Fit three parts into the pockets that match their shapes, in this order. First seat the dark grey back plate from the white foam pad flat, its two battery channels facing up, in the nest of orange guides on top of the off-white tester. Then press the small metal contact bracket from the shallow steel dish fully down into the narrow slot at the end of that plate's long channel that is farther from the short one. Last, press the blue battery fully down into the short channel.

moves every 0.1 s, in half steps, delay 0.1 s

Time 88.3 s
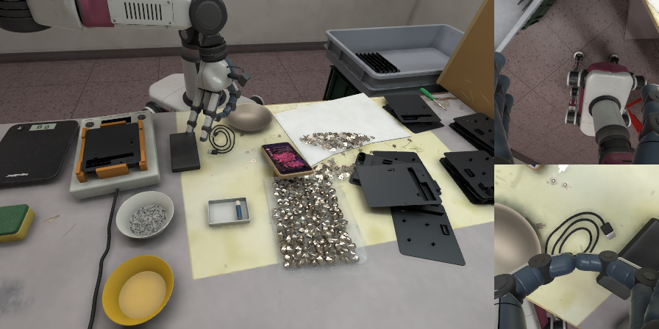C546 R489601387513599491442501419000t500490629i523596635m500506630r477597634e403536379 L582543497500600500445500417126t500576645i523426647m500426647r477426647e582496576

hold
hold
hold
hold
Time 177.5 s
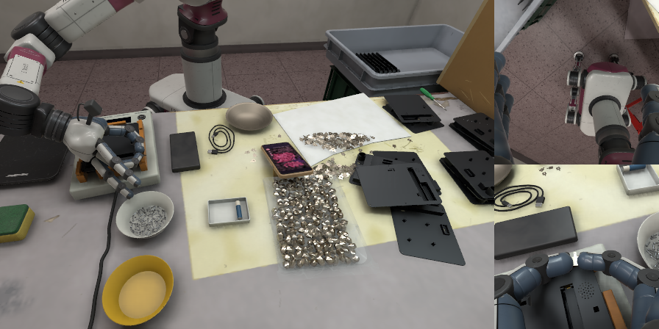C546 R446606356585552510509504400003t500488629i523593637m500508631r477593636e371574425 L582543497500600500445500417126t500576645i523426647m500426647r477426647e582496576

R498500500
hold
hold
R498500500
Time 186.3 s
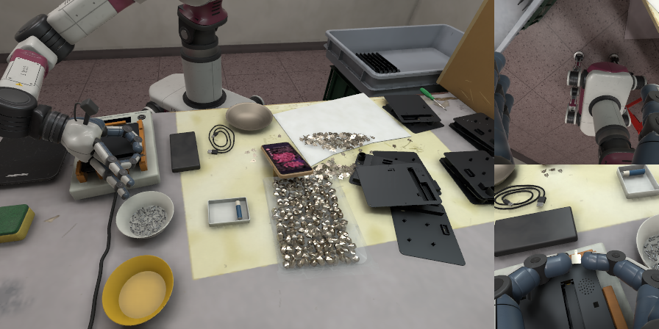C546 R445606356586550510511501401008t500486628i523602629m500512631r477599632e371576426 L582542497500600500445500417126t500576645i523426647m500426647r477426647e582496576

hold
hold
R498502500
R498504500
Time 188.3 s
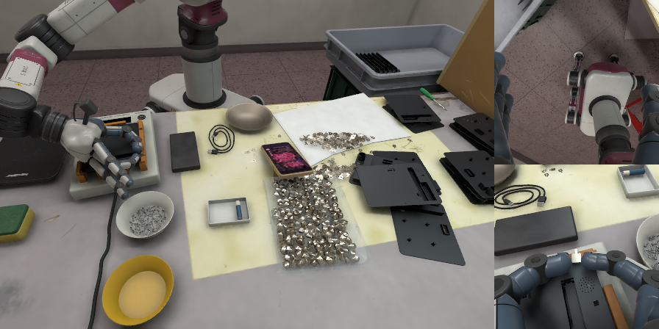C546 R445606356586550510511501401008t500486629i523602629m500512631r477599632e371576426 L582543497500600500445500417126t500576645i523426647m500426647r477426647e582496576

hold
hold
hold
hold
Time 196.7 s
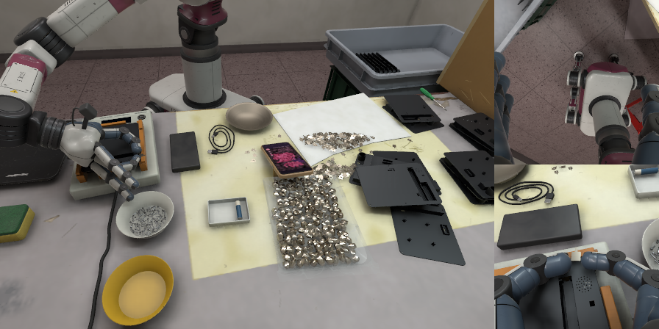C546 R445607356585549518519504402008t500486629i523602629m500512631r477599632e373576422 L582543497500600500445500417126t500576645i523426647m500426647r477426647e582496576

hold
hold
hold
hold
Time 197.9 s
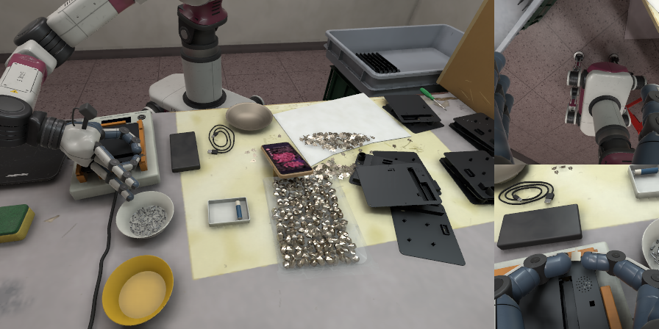C546 R445607356585549518519504402008t500486629i523602629m500512631r477599632e373576422 L582543497500600500445500417126t500576645i523426647m500426647r477426647e582496576

hold
hold
hold
hold
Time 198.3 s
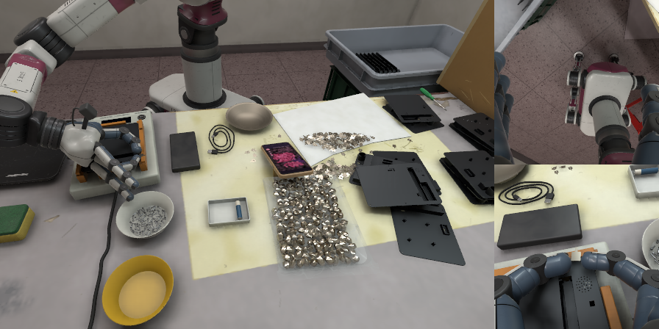C546 R445607356585549518519504402008t500486629i523602629m500512631r477599632e373576422 L582543497500600500445500417126t500576645i523426647m500426647r477426647e582496576

hold
hold
hold
hold
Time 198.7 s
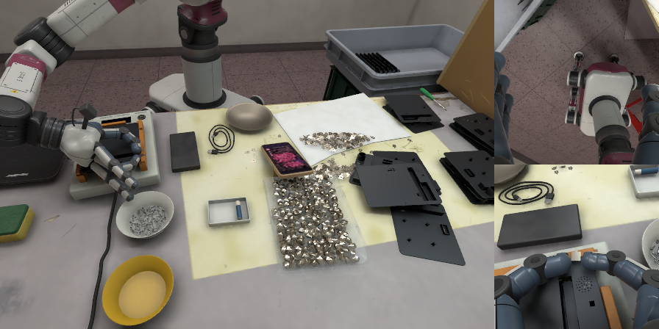C546 R445607356585549518519504402008t500486629i523602629m500512631r477599632e373576422 L582543497500600500445500417126t500576645i523426647m500426647r477426647e582496576

hold
hold
hold
hold
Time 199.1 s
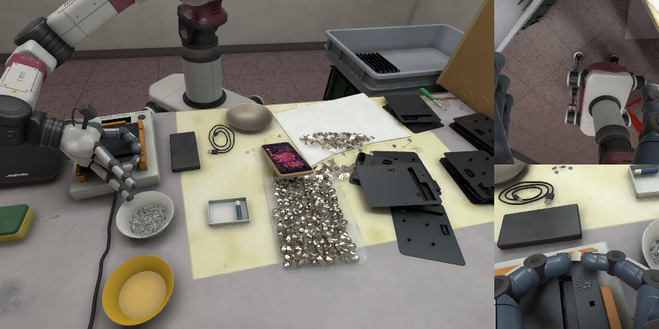C546 R445607356585549518519504402008t500486629i523602629m500512631r477599632e373576422 L582543497500600500445500417126t500576645i523426647m500426647r477426647e582496576

hold
hold
hold
hold
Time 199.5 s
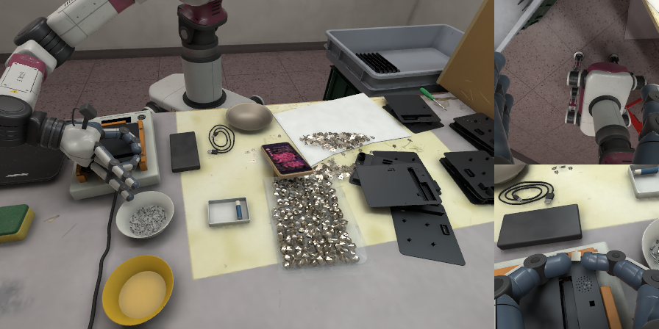C546 R445607356585549518519504402008t500486629i523602629m500512631r477599632e373576422 L582543497500600500445500417126t500576645i523426647m500426647r477426647e582496576

R498498500
hold
hold
hold
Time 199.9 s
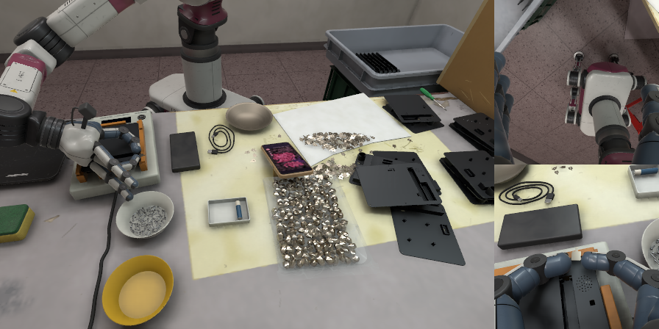C546 R444607356585549518519504402008t500486629i523602629m500512631r477599632e373576422 L582543497500600500445500417126t500576645i523426647m500426647r477426647e582496576

hold
hold
hold
hold
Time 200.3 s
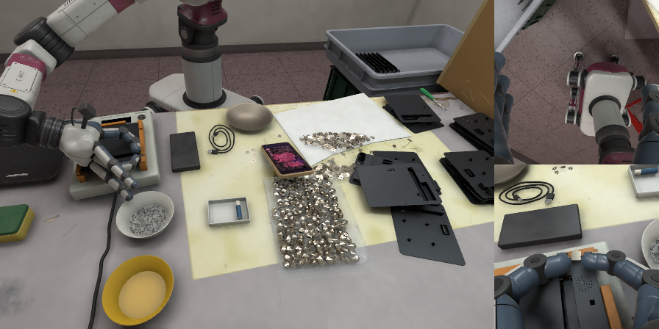C546 R444607356585549518519504402008t500486629i523602629m500512631r477599632e373576422 L582543497500600500445500417126t500576645i523426647m500426647r477426647e582496576

hold
hold
hold
hold
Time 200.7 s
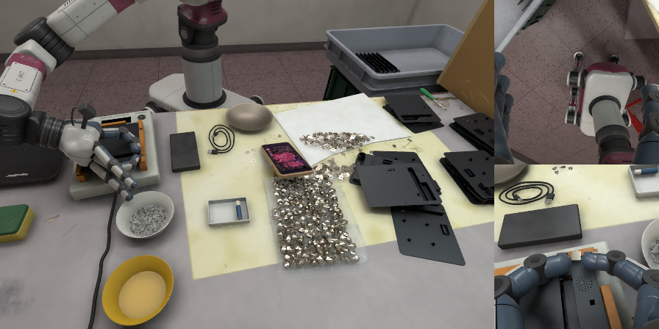C546 R444607356585549518519504402008t500486629i523602629m500512631r477599632e373576422 L582543497500600500445500417126t500576645i523426647m500426647r477426647e582496576

hold
hold
hold
hold
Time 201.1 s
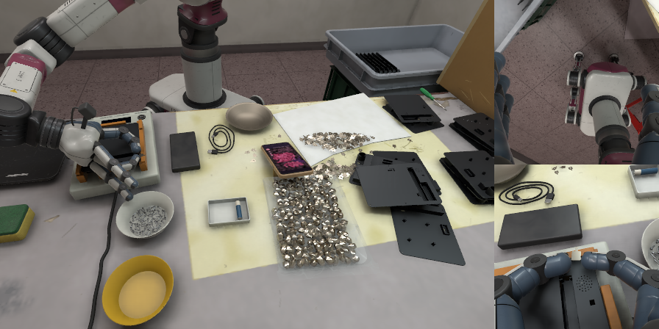C546 R444607356585549518519504402008t500486629i523602629m500512631r477599632e373576422 L582543497500600500445500417126t500576645i523426647m500426647r477426647e582496576

hold
hold
hold
hold
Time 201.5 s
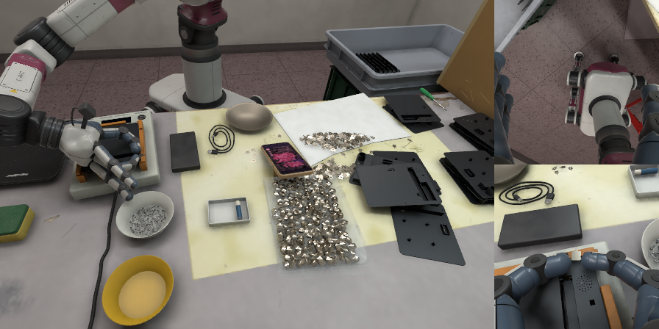C546 R444607356585549518519504402008t500486629i523602629m500512631r477599632e373576422 L582543497500600500445500417126t500576645i523426647m500426647r477426647e582496576

hold
hold
hold
hold
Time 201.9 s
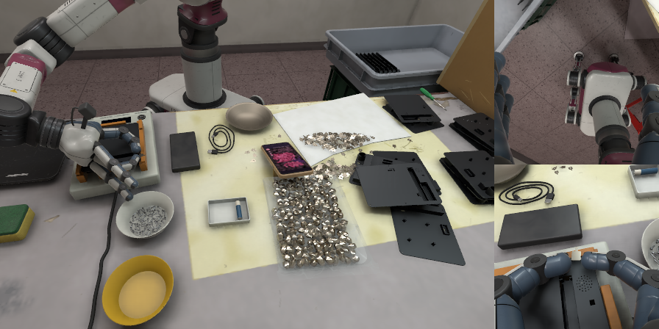C546 R444607356585549518519504402008t500486629i523602629m500512631r477599632e373576422 L582543497500600500445500417126t500576645i523426647m500426647r477426647e582496576

hold
hold
hold
hold
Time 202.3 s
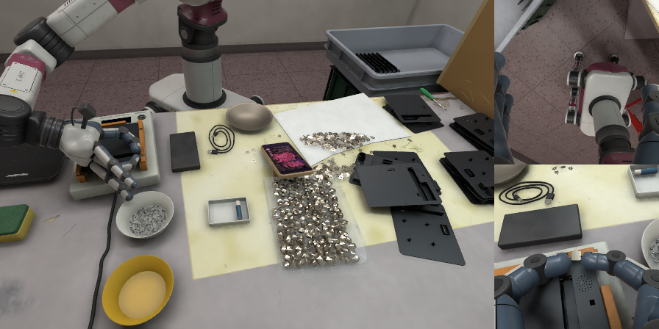C546 R444607356585549518519504402008t500486629i523602629m500512631r477599632e373576422 L582543497500600500445500417126t500576645i523426647m500426647r477426647e582496576

hold
hold
hold
hold
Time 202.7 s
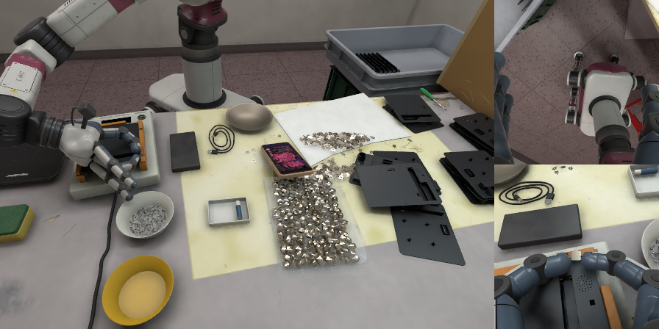C546 R444607356585549518519504402008t500486629i523602629m500512631r477599632e373576422 L582543497500600500445500417126t500576645i523426647m500426647r477426647e582496576

hold
hold
hold
hold
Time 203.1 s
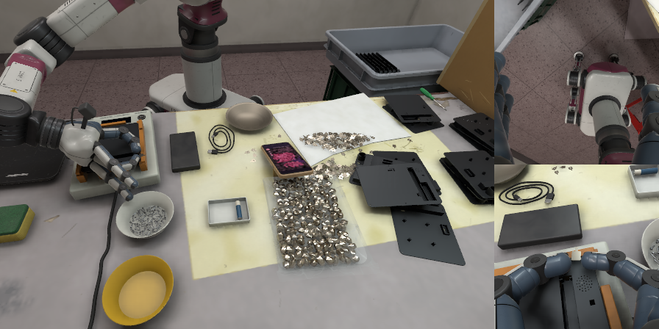C546 R444607356585549518519504402008t500486629i523602629m500512631r477599632e373576422 L582543497500600500445500417126t500576645i523426647m500426647r477426647e582496576

hold
hold
hold
hold
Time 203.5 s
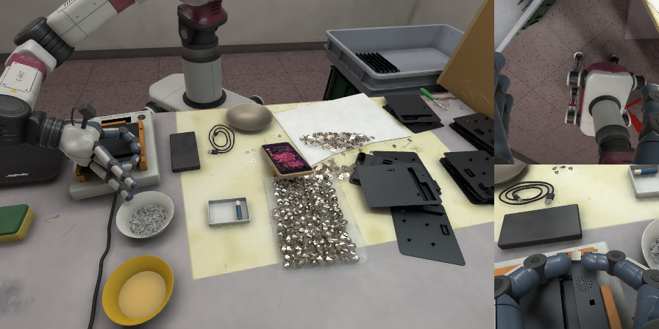C546 R444607356585549518519504402008t500486629i523602629m500512631r477599632e373576422 L582543497500600500445500417126t500576645i523426647m500426647r477426647e582496576

hold
hold
hold
hold
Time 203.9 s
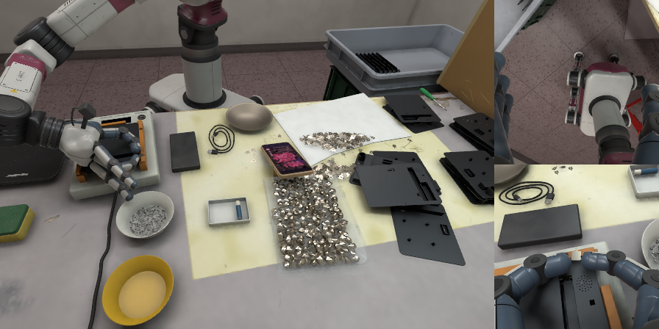C546 R444607356585549518519504402008t500486629i523602629m500512631r477599632e373576422 L582543497500600500445500417126t500576645i523426647m500426647r477426647e582496576

hold
hold
hold
hold
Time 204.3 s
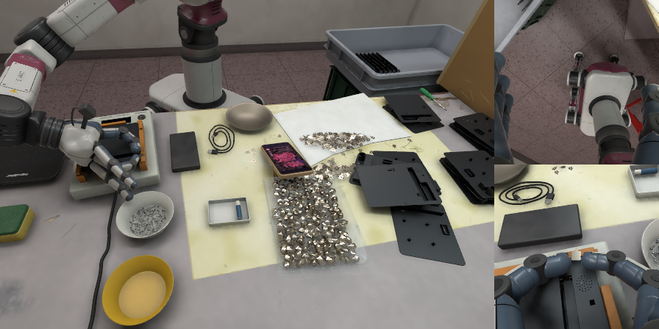C546 R444607356585549518519504402008t500486629i523602629m500512631r477599632e373576422 L582543497500600500445500417126t500576645i523426647m500426647r477426647e582496576

hold
hold
hold
hold
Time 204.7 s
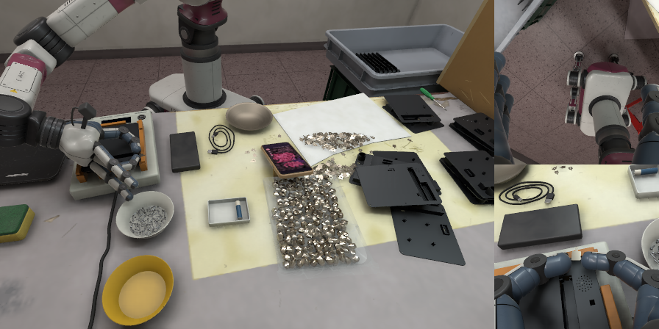C546 R444607356585549518519504402008t500486629i523602629m500512631r477599632e373576422 L582543497500600500445500417126t500576645i523426647m500426647r477426647e582496576

hold
hold
hold
hold
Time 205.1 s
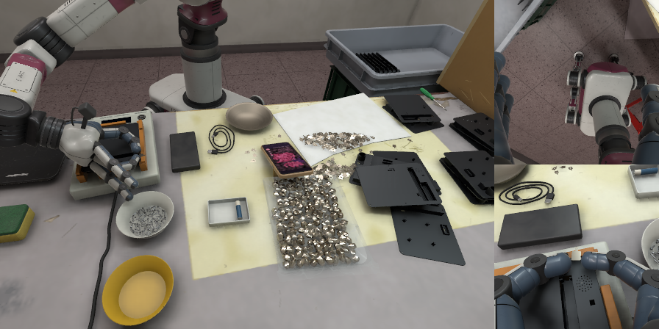C546 R444607356585549518519504402008t500486629i523602629m500512631r477599632e373576422 L582543497500600500445500417126t500576645i523426647m500426647r477426647e582496576

hold
hold
hold
hold
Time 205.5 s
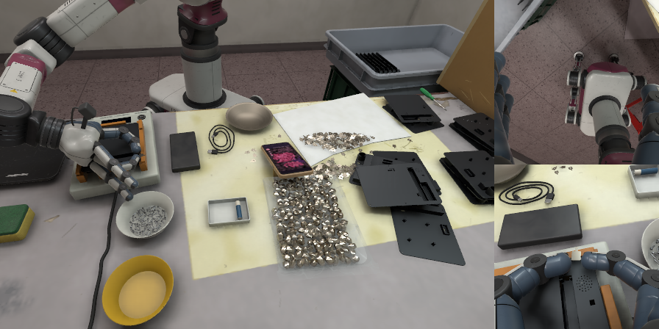C546 R444607356585549518519504402008t500486629i523602629m500512631r477599632e373576422 L582543497500600500445500417126t500576645i523426647m500426647r477426647e582496576

hold
hold
hold
hold
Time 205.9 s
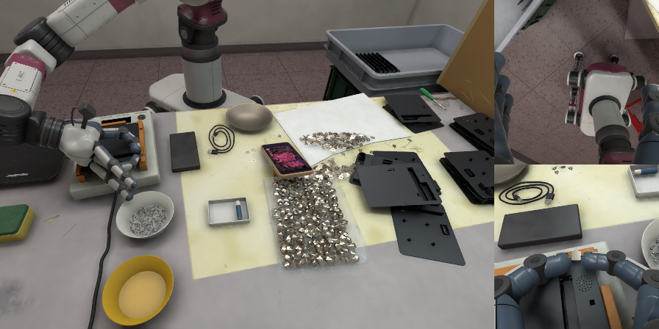C546 R444607356585549518519504402008t500486629i523602629m500512631r477599632e373576422 L582543497500600500445500417126t500576645i523426647m500426647r477426647e582496576

hold
hold
hold
hold
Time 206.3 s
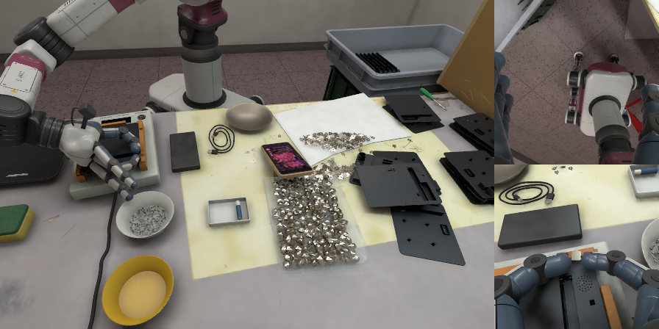C546 R444607356585549518519504402008t500486629i523602629m500512631r477599632e373576422 L582543497500600500445500417126t500576645i523426647m500426647r477426647e582496576

hold
hold
hold
hold
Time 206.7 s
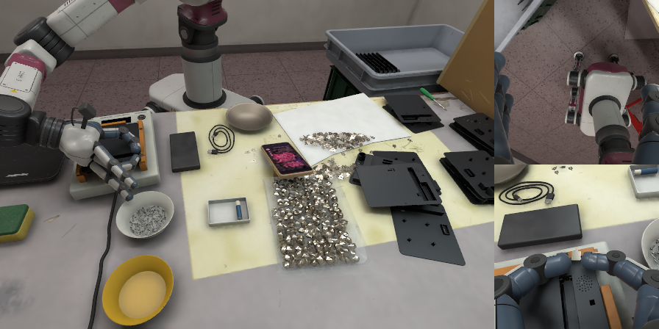C546 R444607356585549518519504402008t500486629i523602629m500512631r477599632e373576422 L582543497500600500445500417126t500576645i523426647m500426647r477426647e582496576

hold
hold
hold
hold
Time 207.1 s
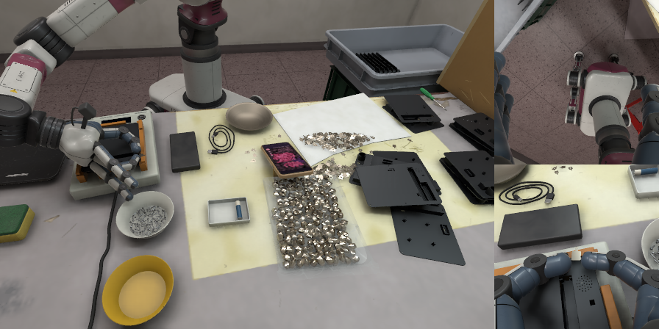C546 R444607356585549518519504402008t500486629i523602629m500512631r477599632e373576422 L582543497500600500445500417126t500576645i523426647m500426647r477426647e582496576

hold
hold
hold
hold
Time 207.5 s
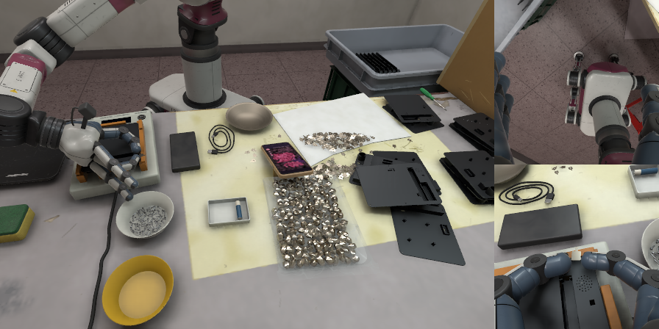C546 R444607356585549518519504402008t500486629i523602629m500512631r477599632e373576422 L582543497500600500445500417126t500576645i523426647m500426647r477426647e582496576

hold
hold
hold
hold
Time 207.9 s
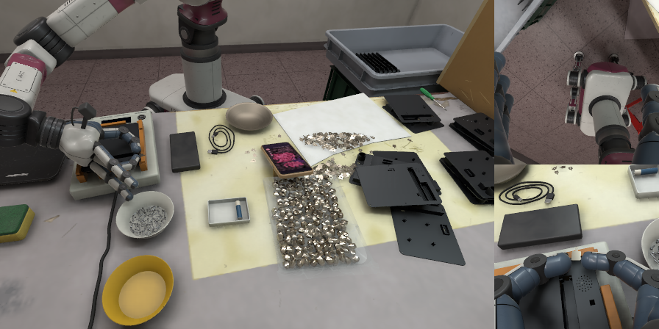C546 R444607356585549518519504402008t500486629i523602629m500512631r477599632e373576422 L582543497500600500445500417126t500576645i523426647m500426647r477426647e582496576

hold
hold
hold
hold
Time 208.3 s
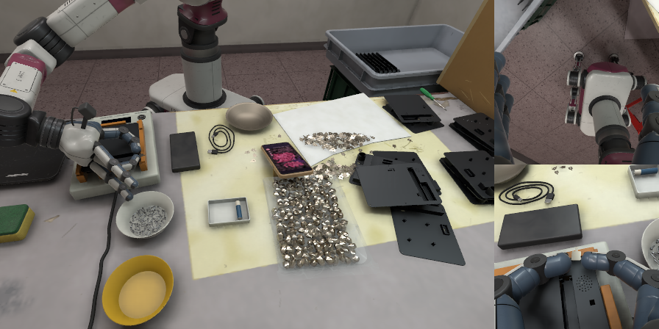C546 R444607356585549518519504402008t500486629i523602629m500512631r477599632e373576422 L582543497500600500445500417126t500576645i523426647m500426647r477426647e582496576

hold
hold
hold
hold
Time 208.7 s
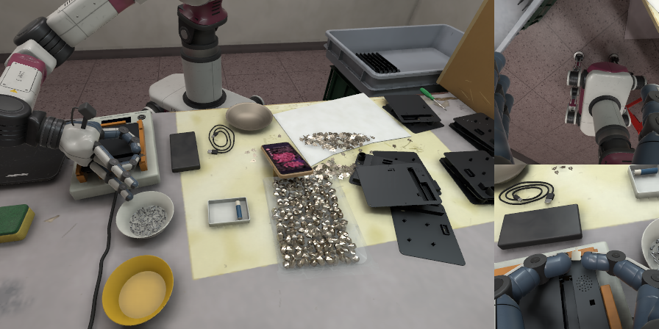C546 R444607356585549518519504402008t500486629i523602629m500512631r477599632e373576422 L582543497500600500445500417126t500576645i523426647m500426647r477426647e582496576

hold
hold
R502502502
hold
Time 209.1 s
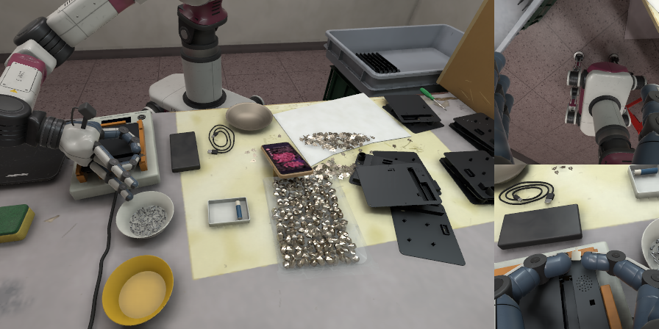C546 R444607356585549518519504402008t500486629i523602629m500512631r477599632e373576422 L582543497500600500445500417126t500576645i523426647m500426647r477426647e582496576

hold
hold
hold
hold
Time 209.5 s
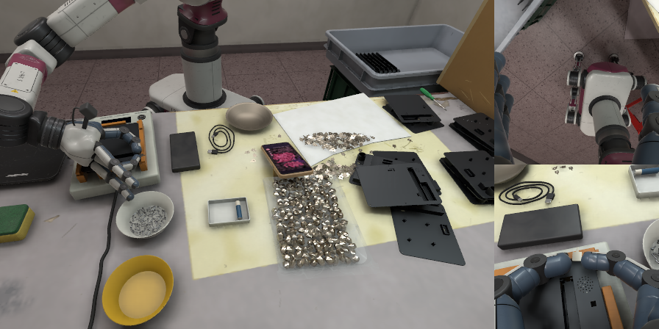C546 R445607356585549518519504402008t500486629i523602629m500512631r477599632e373576422 L582543497500600500445500417126t500576645i523426647m500426647r477426647e582496576

hold
hold
hold
hold
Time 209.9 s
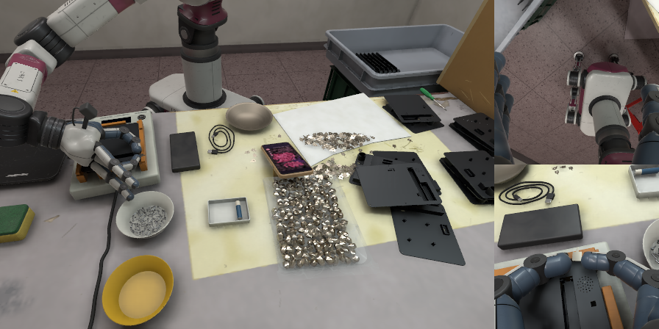C546 R445607356585549518519504402008t500486629i523602629m500512631r477599632e373576422 L582543497500600500445500417126t500576645i523426647m500426647r477426647e582496576

hold
hold
hold
hold
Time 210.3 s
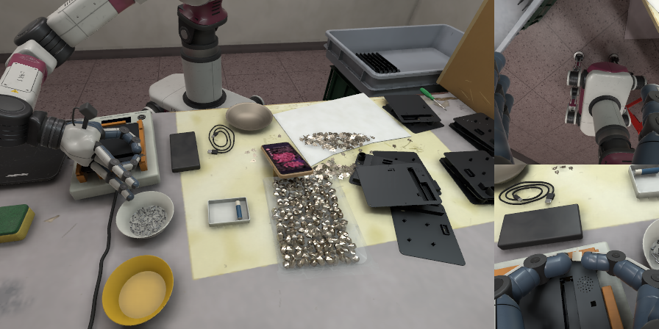C546 R445607356585549518519504402008t500486629i523602629m500512631r477599632e373576422 L582543497500600500445500417126t500576645i523426647m500426647r477426647e582496576

hold
hold
hold
hold
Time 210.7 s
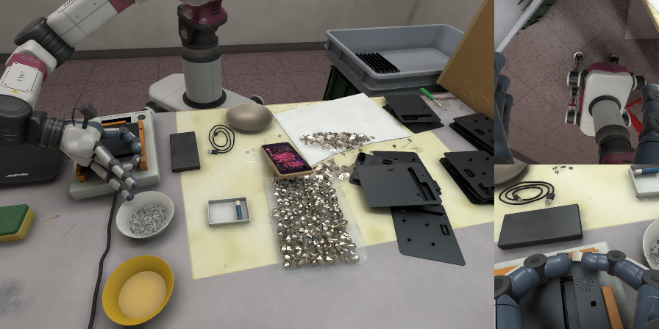C546 R445607356585549518519504402008t500486629i523602629m500512631r477599632e373576422 L582543497500600500445500417126t500576645i523426647m500426647r477426647e582496576

hold
hold
hold
hold
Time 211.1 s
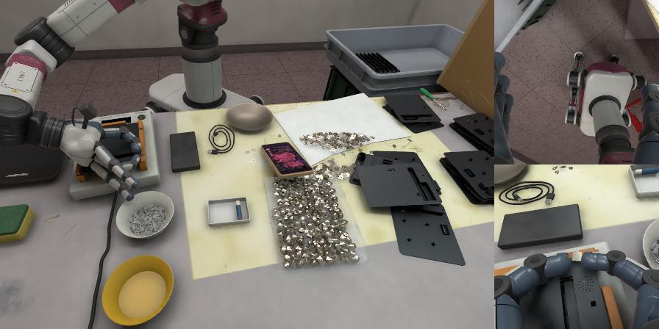C546 R445607356585549518519504402008t500486629i523602629m500512631r477599632e373576422 L582543497500600500445500417126t500576645i523426647m500426647r477426647e582496576

hold
hold
hold
hold
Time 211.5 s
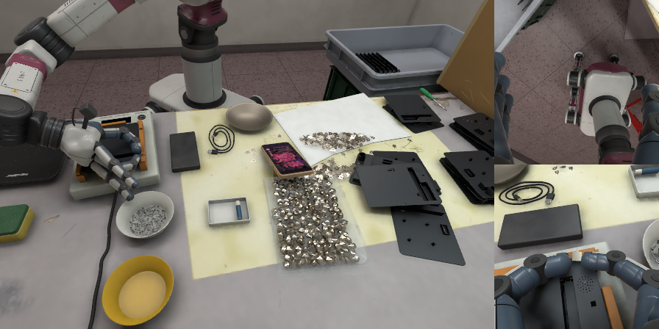C546 R445607356585549518519504402008t500486629i523602629m500512631r477599632e373576422 L582543497500600500445500417126t500576645i523426647m500426647r477426647e582496576

hold
hold
hold
hold
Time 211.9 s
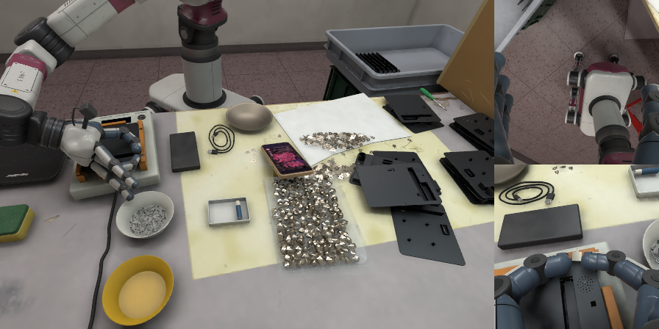C546 R445607356585549518519504402008t500486629i523602629m500512631r477599632e373576422 L582543497500600500445500417126t500576645i523426647m500426647r477426647e582496576

hold
hold
hold
hold
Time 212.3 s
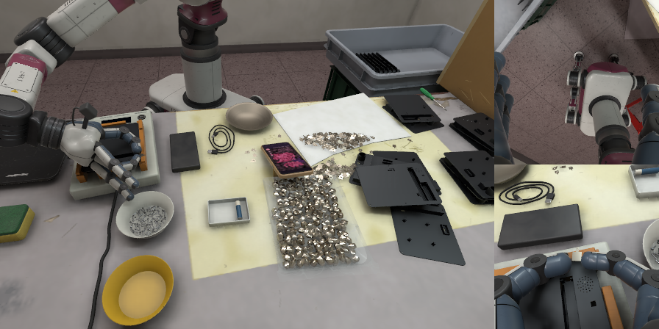C546 R445607356585549518519504402008t500486629i523602629m500512631r477599632e373576422 L582543497500600500445500417126t500576645i523426647m500426647r477426647e582496576

hold
hold
hold
hold
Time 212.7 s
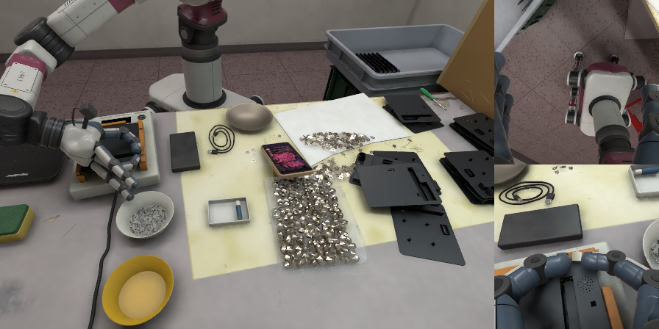C546 R445607356585549518519504402008t500486629i523602629m500512631r477599632e373576422 L582543497500600500445500417126t500576645i523426647m500426647r477426647e582496576

hold
hold
hold
hold
